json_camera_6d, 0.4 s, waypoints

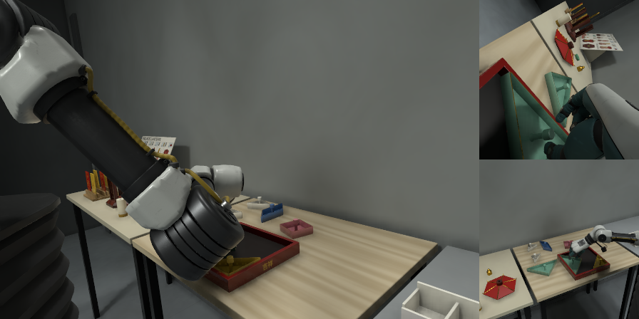R -59 193 903, 26 82 51, -66 -24 71, 18, tips 15 24 125, 15 70 125, 7 44 67, -10 40 60, -22 40 54. Base. Camera 408, -9 -98 -17
{"arm": {"position": [-0.059, 0.193, 0.903], "rotation": [-0.707, 0.521, -0.479, -0.660, -0.241, 0.712], "gripper": 0.018, "thumb": [0.015, 0.024, 0.125], "index": [0.015, 0.070, 0.125], "middle": [0.007, 0.044, 0.067], "ring": [-0.010, 0.040, 0.060], "little": [-0.022, 0.040, 0.054]}, "base": [0.000, 0.000, 0.000]}

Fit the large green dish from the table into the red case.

{"arm": {"position": [-0.095, 0.163, 0.970], "rotation": [-0.706, 0.522, -0.479, -0.660, -0.240, 0.712], "gripper": 0.022, "thumb": [0.015, 0.021, 0.124], "index": [0.015, 0.072, 0.125], "middle": [0.006, 0.044, 0.073], "ring": [-0.010, 0.039, 0.063], "little": [-0.021, 0.039, 0.058]}, "base": [0.000, 0.000, 0.000]}
